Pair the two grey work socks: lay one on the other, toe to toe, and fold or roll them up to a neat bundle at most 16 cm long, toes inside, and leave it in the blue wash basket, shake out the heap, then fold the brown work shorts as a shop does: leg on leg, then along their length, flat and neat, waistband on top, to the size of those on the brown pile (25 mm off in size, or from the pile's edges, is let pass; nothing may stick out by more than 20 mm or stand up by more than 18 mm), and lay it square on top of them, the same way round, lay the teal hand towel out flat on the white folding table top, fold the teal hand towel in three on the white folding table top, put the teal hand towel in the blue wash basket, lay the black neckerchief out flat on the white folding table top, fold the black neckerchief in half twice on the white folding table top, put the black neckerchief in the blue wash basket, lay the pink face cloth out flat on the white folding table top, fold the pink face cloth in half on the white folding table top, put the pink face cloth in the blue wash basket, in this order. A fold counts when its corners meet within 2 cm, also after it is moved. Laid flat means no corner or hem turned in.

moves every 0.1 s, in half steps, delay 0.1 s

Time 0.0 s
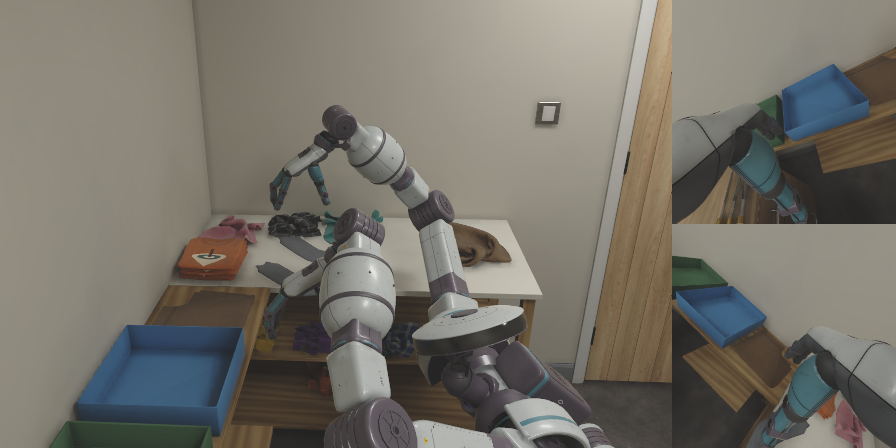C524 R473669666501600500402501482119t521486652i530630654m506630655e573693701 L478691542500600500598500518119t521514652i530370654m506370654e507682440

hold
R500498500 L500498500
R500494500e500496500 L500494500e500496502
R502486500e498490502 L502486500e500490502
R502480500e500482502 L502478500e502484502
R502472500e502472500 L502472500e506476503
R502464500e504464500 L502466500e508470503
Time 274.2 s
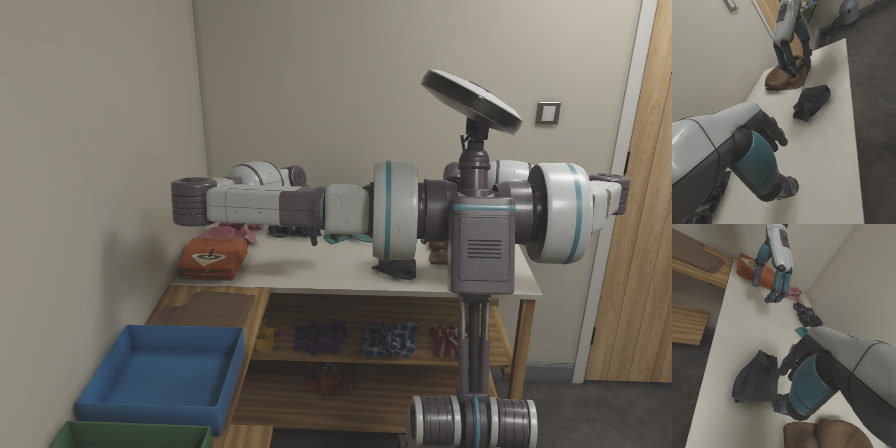C524 R570721717500600500419500559035t522530653i530585655m506586655e702667673 L490722720500600500416500446066t521485653i530398655m506398655e408648615

R587470490500518500500 L540502502500486500500t500512500i500489500m500489500
R589476494498522500500 L546502504500482500500t500511500i500490500m500489500
R591478494498526500500 L554504505502480500500t500511500i500490500m500490500
R591478494500526500500e560476439 L562506505502480500500t501511500i500490500m500490500
R593480494500526498500 L568506506500478500500t501511500i500489500m500489500
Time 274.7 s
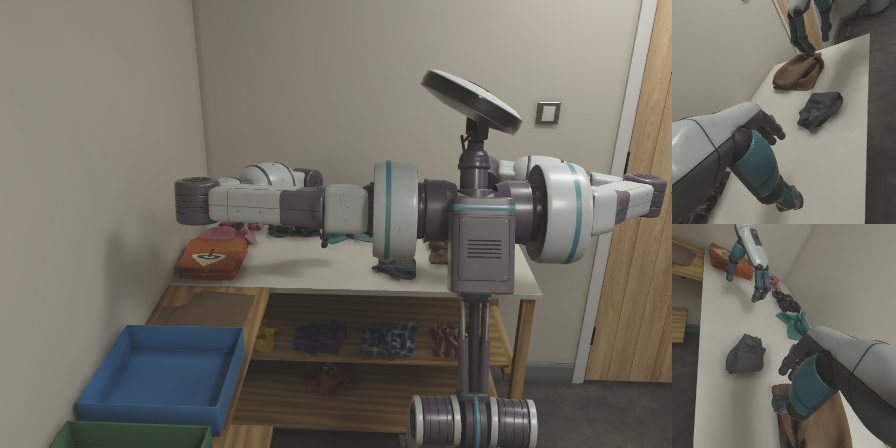C524 R593714715500600500432500574035t522530653i530585655m506586655e720663658 L503723721500600500425500434102t521503653i530381655m506381655e409650621

R593482494500526498500 L572506506500478500500t500510499i500490499m500489500
R593484494498526500500 L574508507502478500500t500507499i500494499
R593484496498524500500e550478430 L576510505502478500500
R590484500500520500500e546476432 L580512503502476500500e527518561
R590484504500518498500e542478431 L582516503502476500500m500499500e532520569
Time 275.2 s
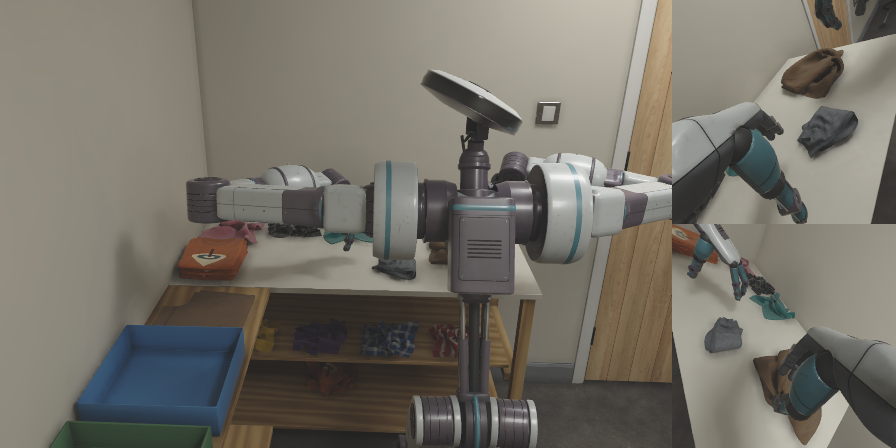C524 R617709714499600500450500587035t522530653i530585655m506586655e734658640 L522726723499600500440500420119t521513652i530371654m506371655e414655635

R591484510500516498500e536480433 L584522501500478500500e539528576
R591486516500514498500e532482439 L586526502500478498500e545536576
R582488521500512500500e525484448 L582528501502480498500
R572488520500512500500 L574524501502482500500
R555490515500510500500 L558520499500486500500
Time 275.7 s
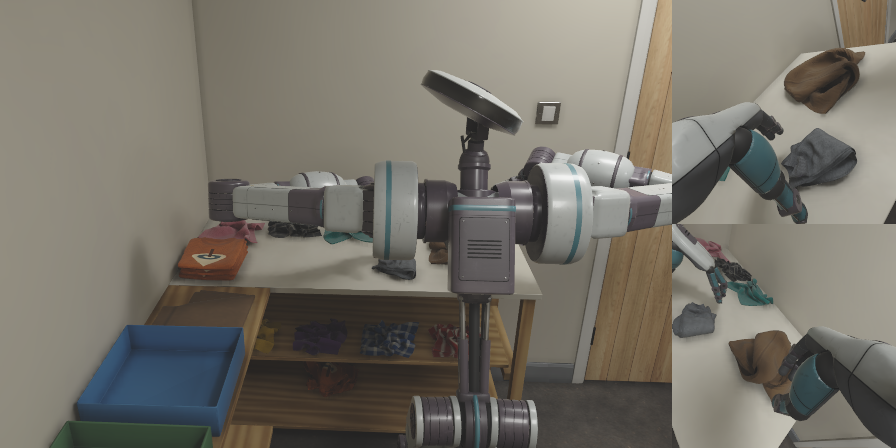C524 R639706718500600500461500592035t522530653i530585655m506586655e741654624 L543732723500600500456500410119t521514652i530371654m506370655e426663654

R537494511 L540514500500490500500
R518498506500502500500 L520508500
hold
hold
hold
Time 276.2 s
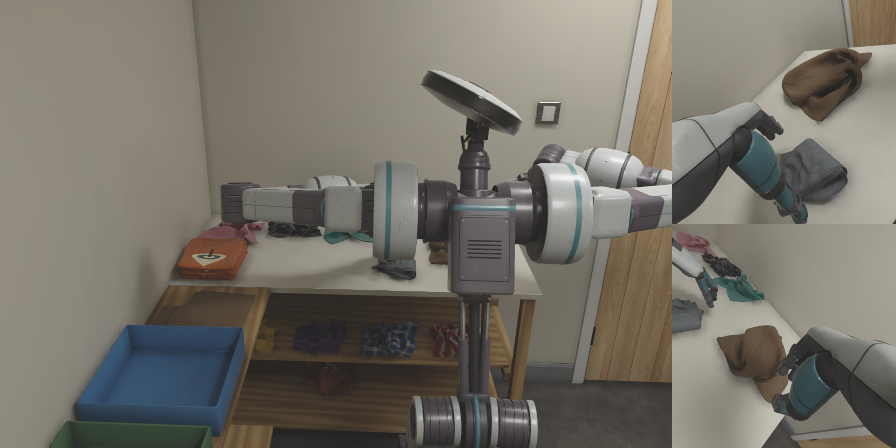C524 R644705719500600500464500593035t522530653i530585655m506586655e743653621 L549734723500600500460500408119t521514652i530371654m506370655e430667659

R500500500
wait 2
L500506498
L502512496
L503522492
L503530492
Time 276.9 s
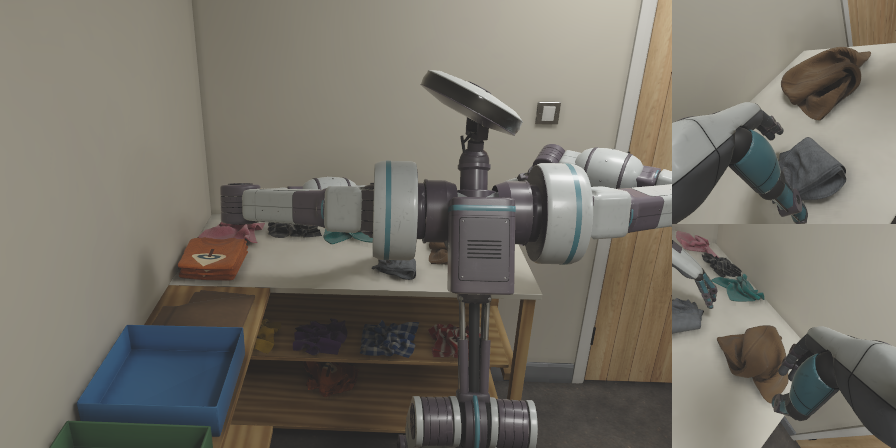C524 R644705719500600500464500593035t522530653i530585655m506586655e743653621 L549736722500600500460500408119t521514652i530371654m506370655e430668659

L501538494
L500540496e502512498
L500540498e502508500
L502534498e502510500
L502528498
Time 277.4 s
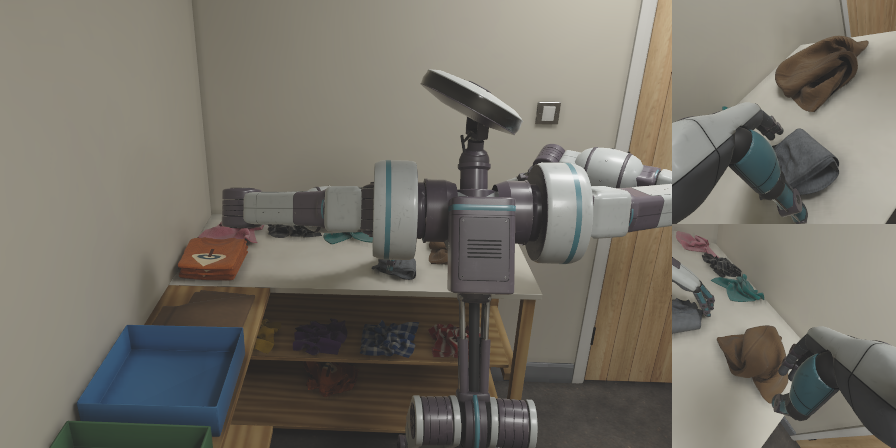C524 R644705719500600500464500593035t522530653i530585655m506586655e743653621 L549746721500600500460500409119t521514652i530371654m506370655e431671659

L500520500
hold
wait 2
L500500500
L500502500
hold
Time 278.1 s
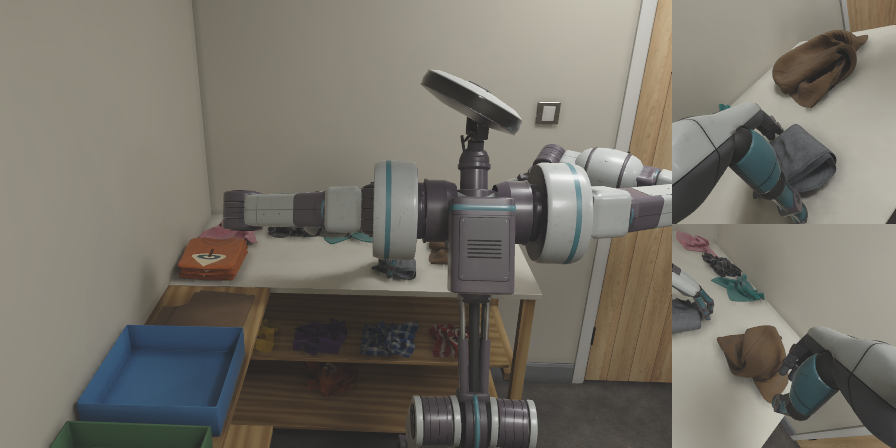C524 R644705719500600500464500593035t522530653i530585655m506586655e743653621 L549749721500600500460500409119t521514652i530371654m506370655e431673658

L500502500
L500502500
L500504500
hold
L500502500
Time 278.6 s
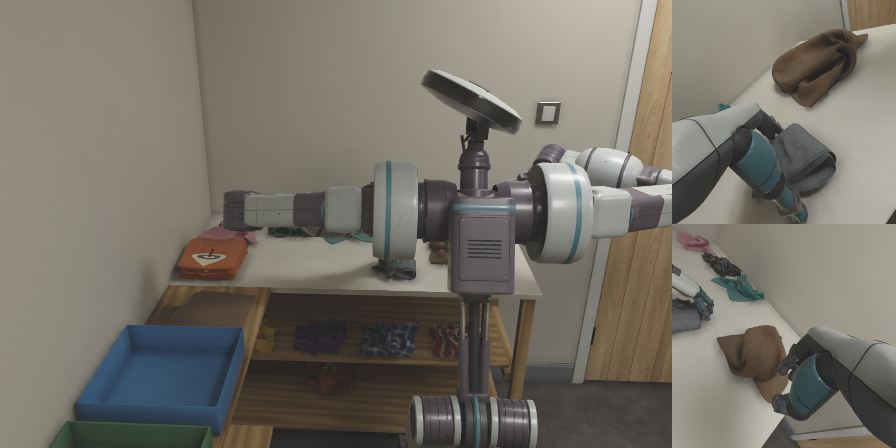C524 R644705719500600500464500593035t522530653i530585655m506586655e743653621 L549750721500600500460500409119t521514652i530371654m506370655e431673658

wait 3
L500502500
hold
L500504500
hold
hold
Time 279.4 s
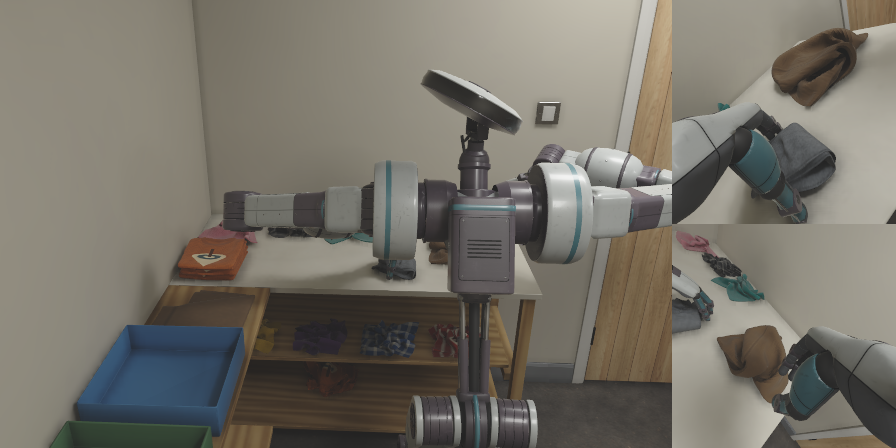C524 R644705719500600500464500593035t522530653i530585655m506586655e743653621 L549750721500600500460500409119t521514652i530371654m506370655e431673658

L500502500
hold
hold
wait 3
L500502500
L500504500
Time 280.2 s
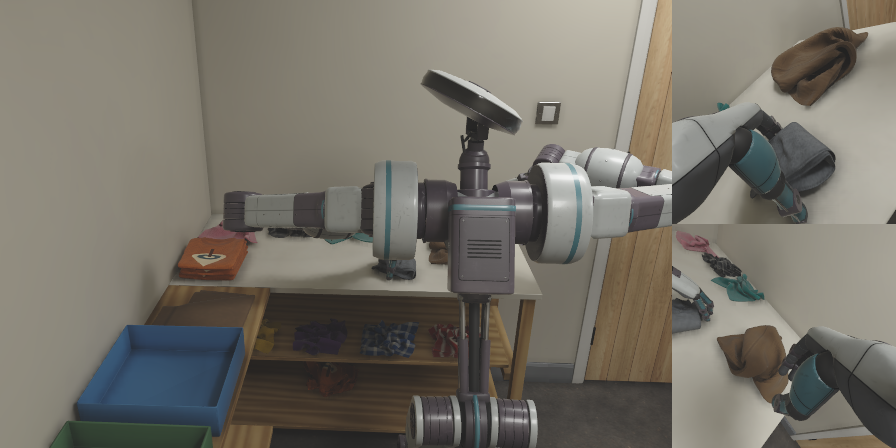C524 R644705719500600500464500593035t522530653i530585655m506586655e743653621 L549751721500600500460500409119t521514652i530371654m506370655e431674658

hold
hold
L500504500m500500499
hold
L500502500498500500500
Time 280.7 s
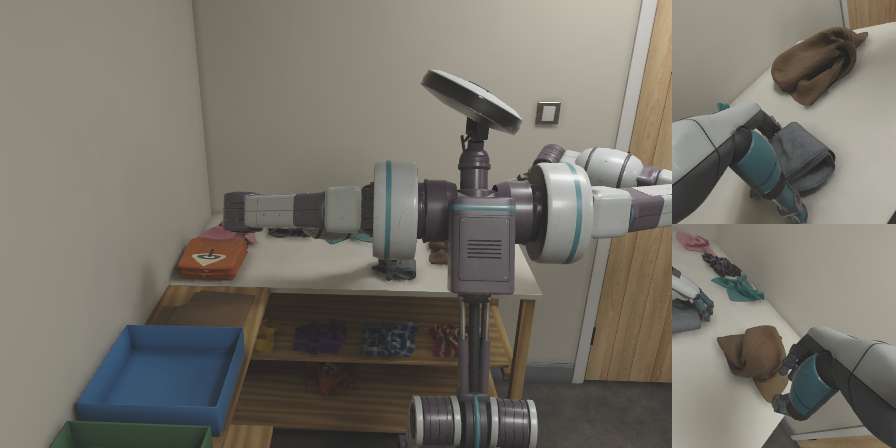C524 R644705719500600500464500593035t522530653i530585655m506586655e743653621 L549751721500600501460501409119t521514652i530371654m506370654e431674658

hold
hold
L500502500m501500501
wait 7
Lt500497501i500506501m500503500
Lt500494501i500510501m500507500
Lt500491501i500511500m500510500
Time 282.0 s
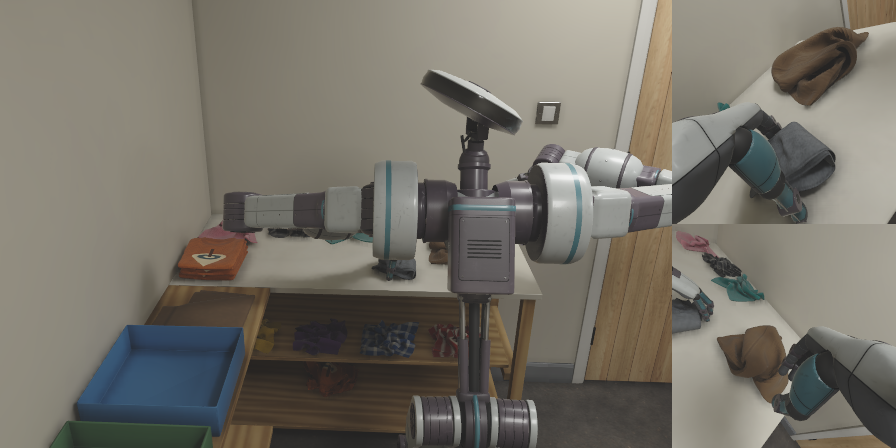C524 R644705719500600500464500593035t522530653i530585655m506586655e743653621 L549751721500600501460501408116t522511653i530377655m506371654e431674658

Lt500490501i500510500m500512501
Lt500490500i500510500m500513500
Lt500489500i500510500m500513500
Lt500490500i500511500m500512500
Lt500490500i500511500m500511501
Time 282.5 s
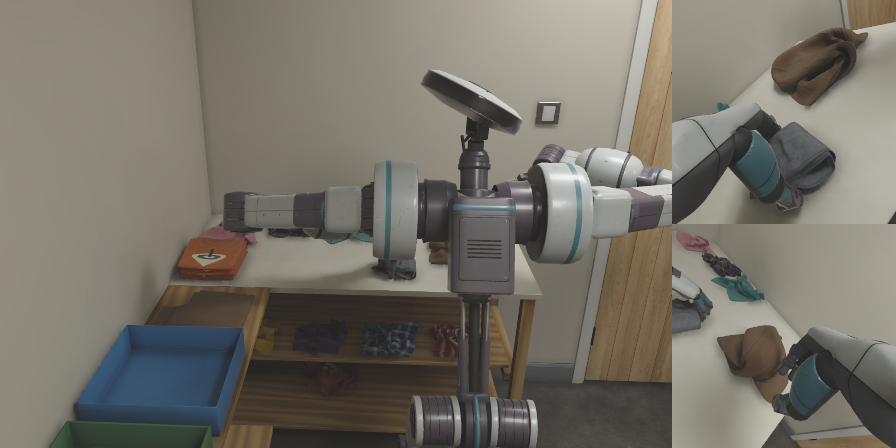C524 R644705719500600500464500593035t522530653i530585655m506586655e743653621 L549751721500600501460500409083t522494653i530393655m506388654e431674658

Lt500489500i500511500m500511500
Lt500490500i500511500m500512500
Lt500490500i500511500m500512500
L500502500t500490500i500512500m500511500
Lt500490500i500505500m500511500
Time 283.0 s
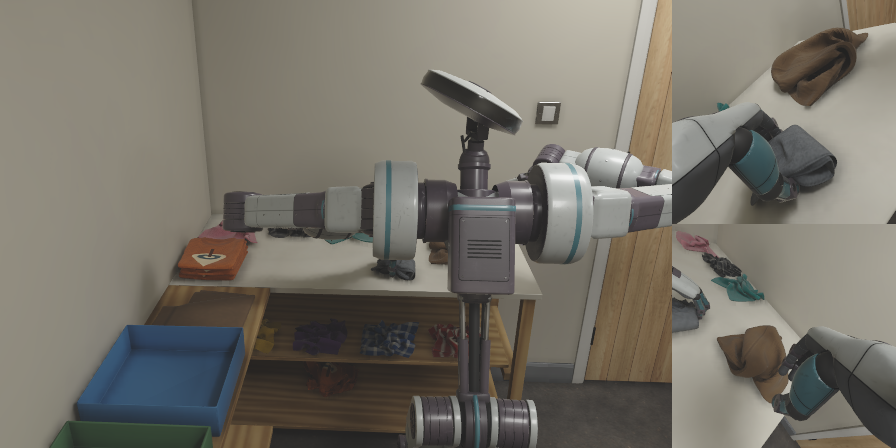C524 R644705719500600500464500593035t522530653i530585655m506586655e743653621 L549751721500600500460500408053t522480654i530409655m506406655e431674658

Lt500490500i500505500m500505500
Lt500497500m500505500
Lt500496500
Lt500494499i500505499
Lt501482496i500512497m500505498
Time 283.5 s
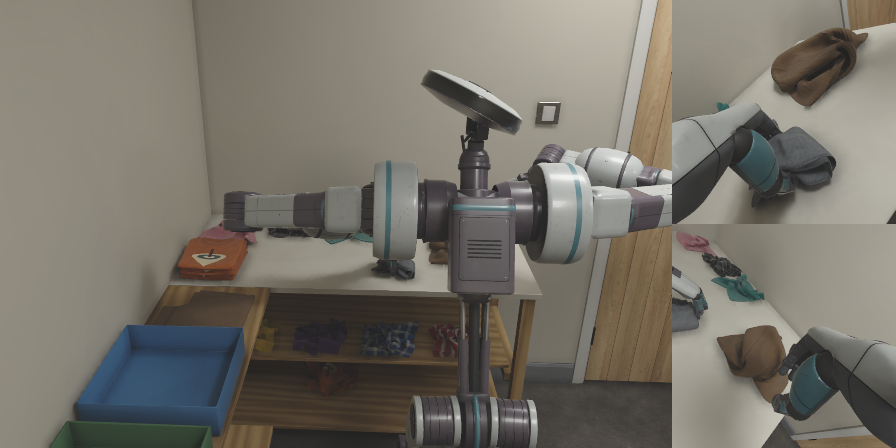C524 R644705719500600500464500593035t522530653i530585655m506586655e743653621 L550751721500600500460500408039t522473654i530414655m506413655e431674658

Lt502473493i500518495m500509497
Lt501481495i500512497m500507498
L500500500t500495499i500504500m500504500
Lt499501501i500501501m500501501
L500502500t499503502i500501501
Lt499503501i500501500
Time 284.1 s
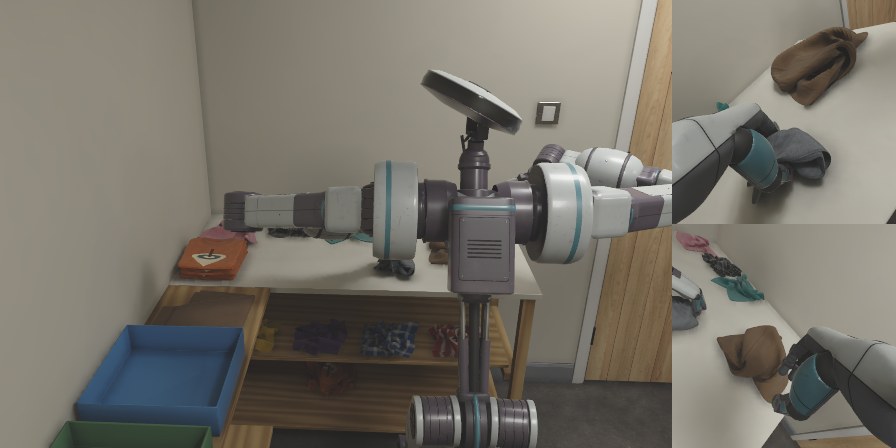C524 R644705719500600500464500593035t522530653i530585655m506586655e743653621 L549751721500600500460500409017t522459651i530424653m506420653e432674658

L500504500t499502501m500502501
Lt499502501i500500501
Li500499501
hold
L498504498i500501500m500501500
hold
L500502498t500501500
hold
L500504500
Li500499500
L500502500
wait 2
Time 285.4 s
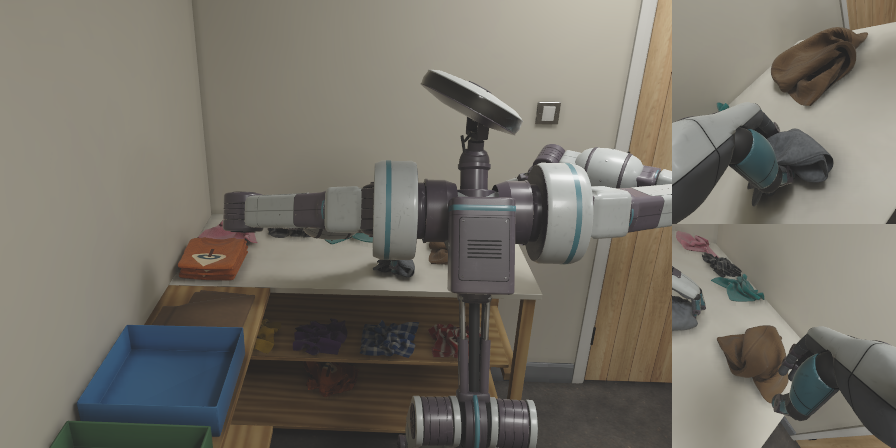C524 R644705719500600500464500593035t522530653i530585655m506586655e743653621 L549751721500600500460500409020t522463653i530424654m506422654e432674658

hold
hold
hold
hold
L500504500
hold
L498502500
hold
hold
hold
L500504500
hold
L500502500
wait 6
L500504500
hold
L500502500
hold
hold
L500498500
L498494500
L496486500
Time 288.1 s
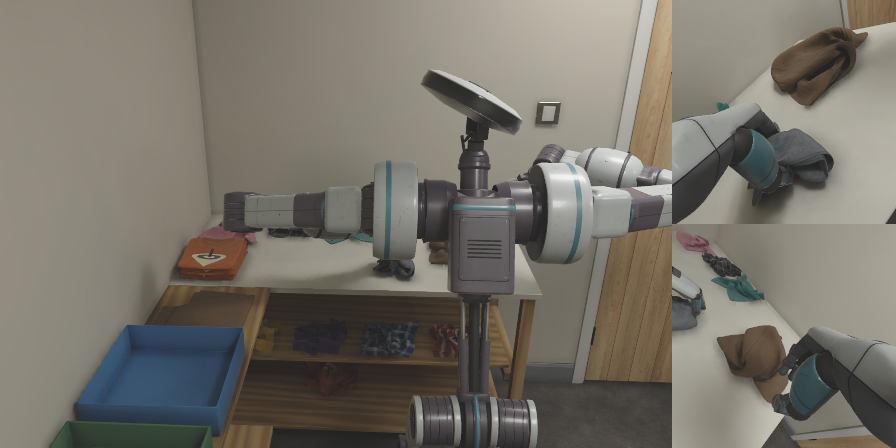C524 R644705719500600500464500593035t522530653i530585655m506586655e743653621 L549750721500600500460500409020t522463653i530424654m506422654e431674658

L496478502i500501500
L496472502
L494470501
L494468501500498500500
L494470499
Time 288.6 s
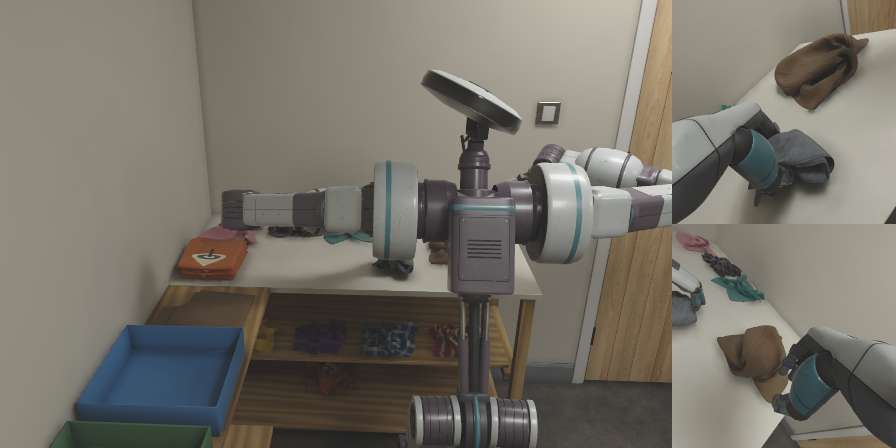C524 R644705719500600500464500593035t522530653i530585655m506586655e743653621 L548744721500600500460500408020t522463653i530424654m506422654e430671657

L494472499
L496476500
L498480502
L498486502
hold
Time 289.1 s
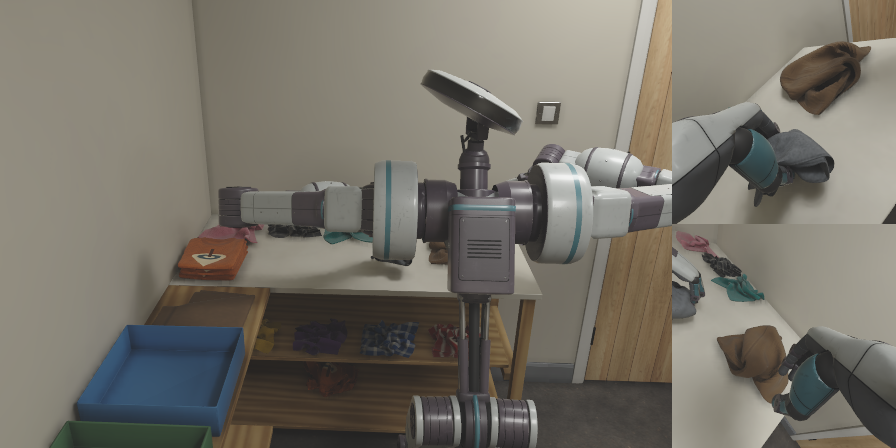C524 R644705719500600500464500593035t522530653i530585655m506586655e743653621 L547738721500600500460500408020t522463653i530424654m506422654e429668656

hold
hold
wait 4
L488494501500496500500
L474486502500492500500e481484482
L456474500500490500500e474472472
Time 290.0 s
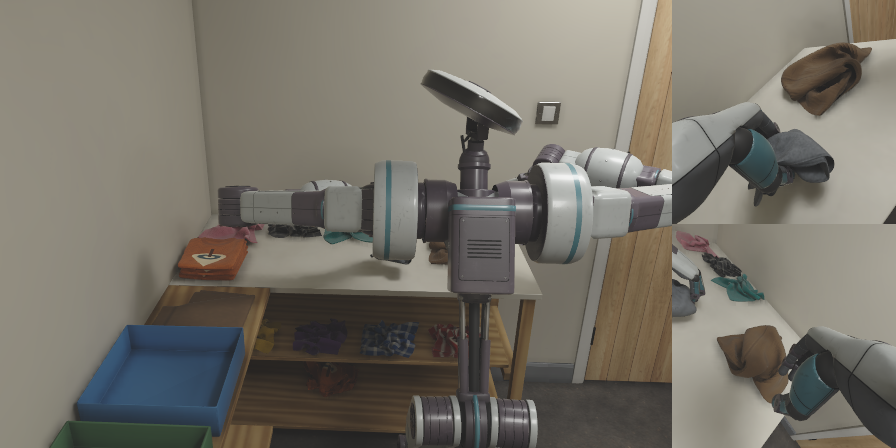C524 R644705719500600500464500593035t522530653i530585655m506586655e743653621 L545737722500600500462500407020t522463653i530424654m506422654e427667655

L442468499500488500500e468468459
L428462500500484500500
L420460499500482500500
L416462497500482500500
L414464494500482500500
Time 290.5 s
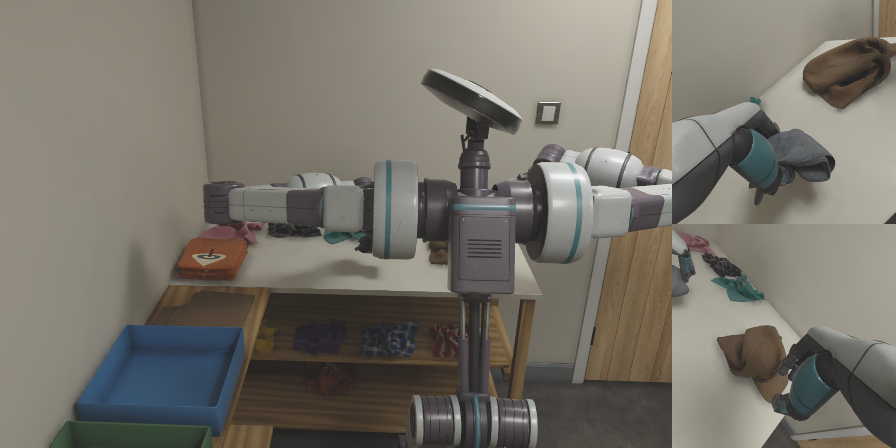C524 R644705719500600500464500593035t522530653i530585655m506586655e743653621 L528728721500600500474500403020t522463653i530424654m506422654e418659641

L414472492500480500500
L414476492500480500500
L415482488498480502500
L413484486498480502500
L411484482500478500500
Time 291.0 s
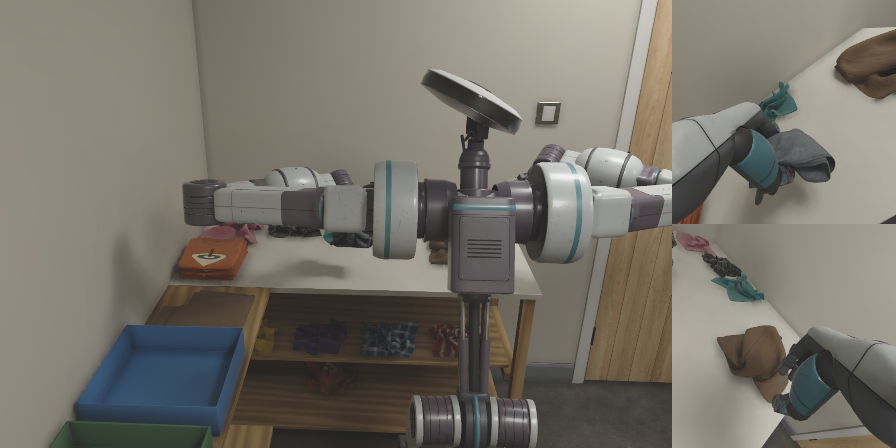C524 R644705719500600500464500593035t522530653i530585655m506586655e743653621 L506721719501600500492500400020t522463653i530424654m506422654e410652622

L410484478500478500500
L410486474500478502500
L408486472500478502500
L408488468500478502500
L411490466500480502500e491474417
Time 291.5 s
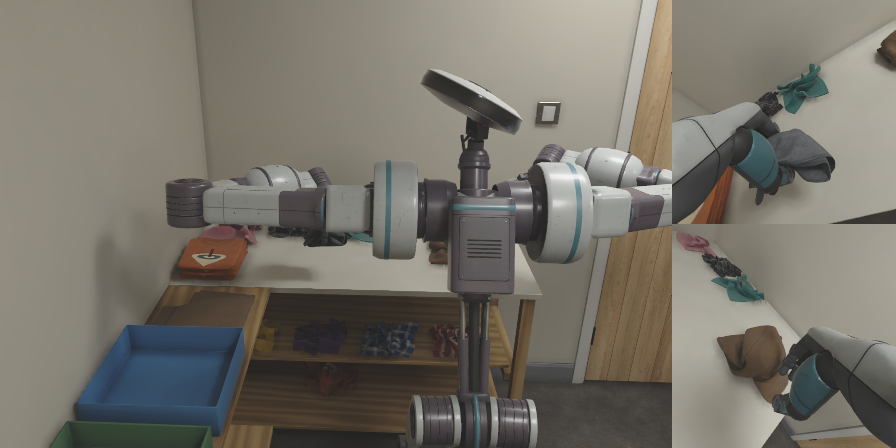C524 R644705719500600500464500593035t522530653i530585655m506586655e743653621 L483718712501600500511500401020t522463653i530424654m506422654e405643601

L413492464500480500500e497480419
L413492462500478500500
L415492462500478500500
L417498459498478502500
L419498459498478502500
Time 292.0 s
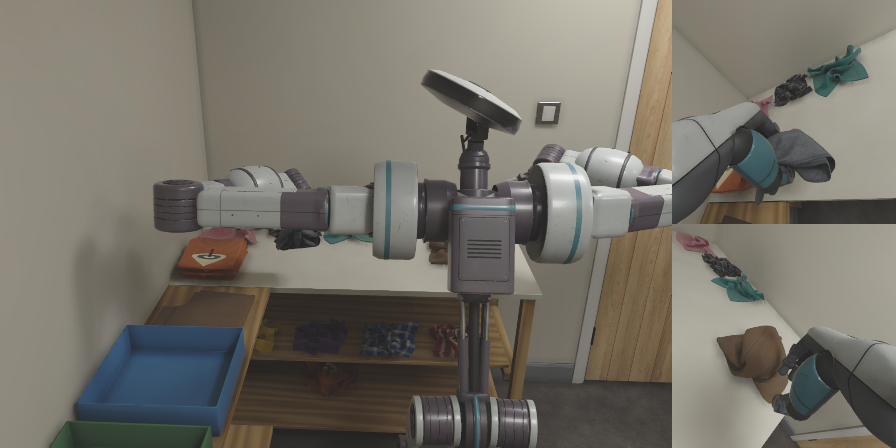C524 R644705719500600500464500593035t522530653i530585655m506586655e743653621 L460716703501600500530500405020t522463653i530424654m506422654e405637580

L419498459500478502500e508484428
L420500457500478500500e510484429
L418500455500478500500
L416498450500478502500
L419500445500476502500
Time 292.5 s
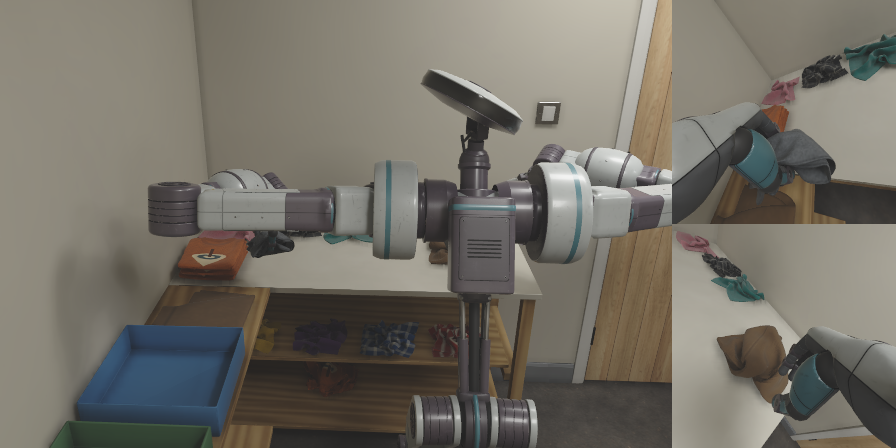C524 R644705719500600500464500593035t522530653i530585655m506586655e743653621 L439716691501600500548500412020t522463653i530424654m506422654e408631562

L421500443500476500500e520482430
L423500441500478500500e524484436
L425500439498478502500e522484434
L427500435498478502500
L434498434500476500500
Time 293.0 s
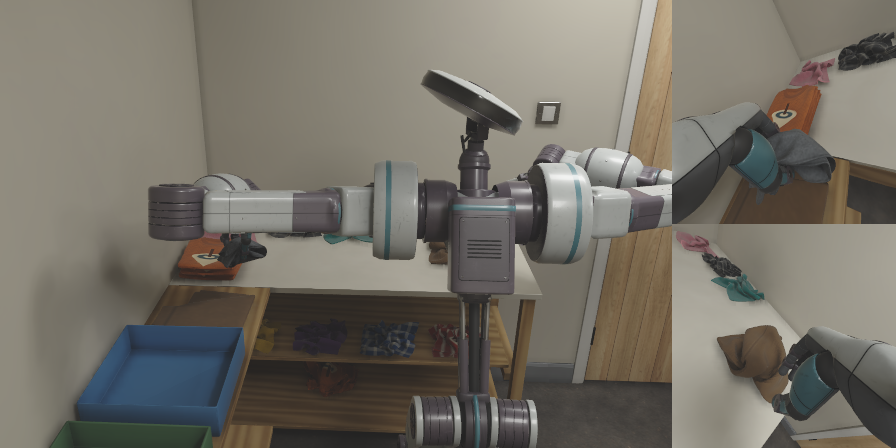C524 R644705719500600500464500593035t522530653i530585655m506586655e743653621 L419716676500600500565500424020t522463653i530424654m506422654e414626545

L440500432500476500500
L446500431500478502500e529486442
L452498429500480502500e531490443
L456498426500482500500e535488441
L461500422498484500500e537484441
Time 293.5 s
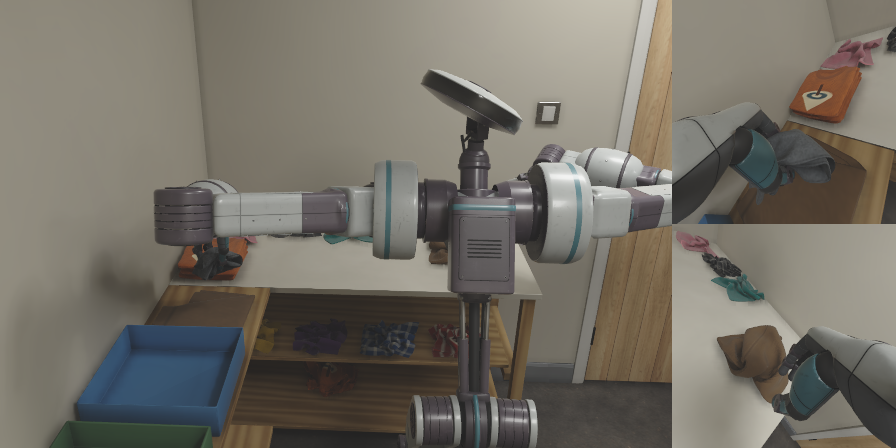C524 R644705719500600500464500593035t522530653i530585655m506586655e743653621 L404716658500600500579500438020t522463653i530424654m506422654e423622529

L463502418498484500500e541482441
L465502417500486502500e546482440
L468502413500486500500e550484438
L470502411500486500500e551484440
L475502415498486500500e549486446
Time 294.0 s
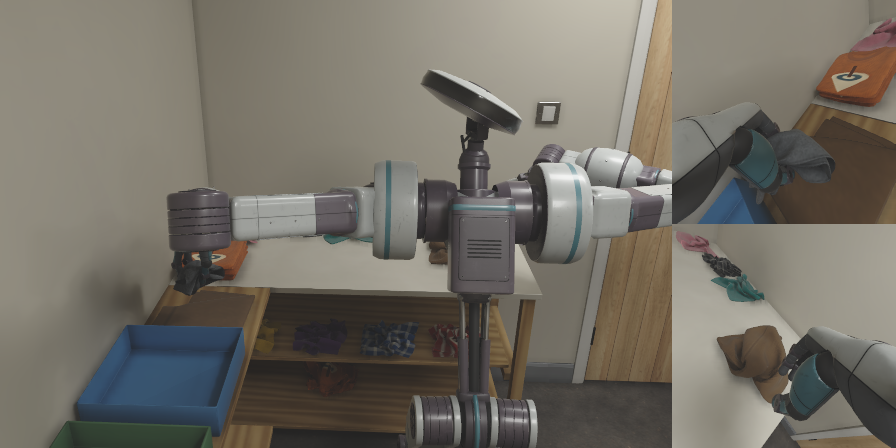C524 R644705719500600500464500593035t522530653i530585655m506586655e743653621 L395716636501600500586500449020t522463653i530424654m506422654e435618514

L480502426498488500500
L489502445498492500500
L493502461500494500500
L496500480
hold
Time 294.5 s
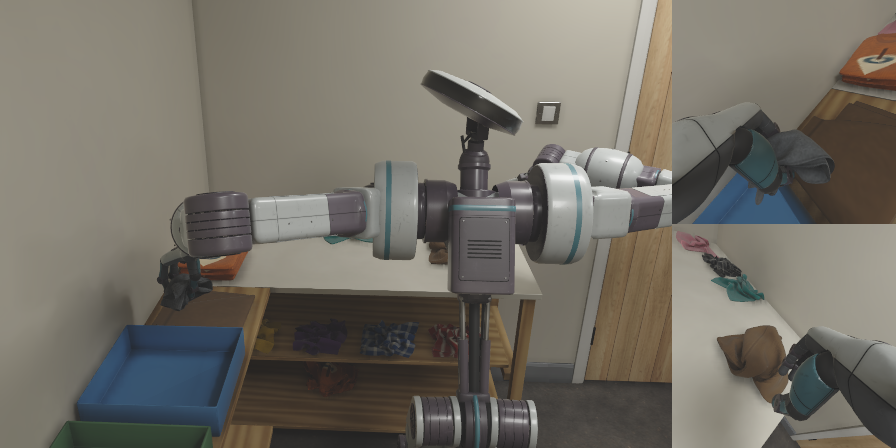C524 R644705719500600500464500593035t522530653i530585655m506586655e743653621 L392717620501600500590500457020t522463653i530424654m506422654e443616506

hold
hold
hold
hold
hold
L497500490500498500500
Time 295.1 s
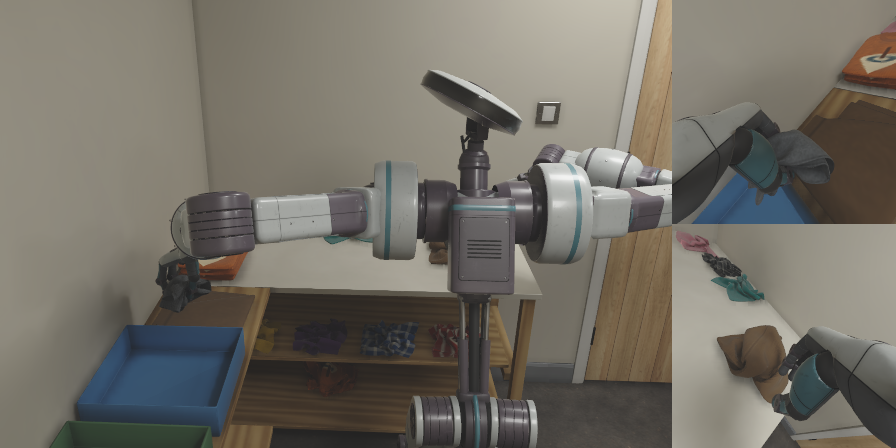C524 R644705719500600500464500593035t522530653i530585655m506586655e743653621 L391717620501600500590500457020t522463653i530424654m506422654e443616506

L494500479498496502500
L491500469498494502500e511454507
L489502461496494502500e507404533
L486504455496492502500e507372557
L484504452496492502500e506370571
